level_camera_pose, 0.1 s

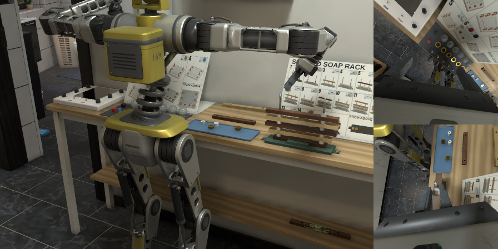R 352 445 1506, -54 83 15, 26 0 97, 19. L -318 356 1921, 0 100 0, 100 0 -2, 110. Base. Camera 670, -1 36 93, 100 4 0
R588611627446583515526500597019 L421589730500600500600500498110 B500500500

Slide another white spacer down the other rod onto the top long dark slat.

R585612627446583515526500597015
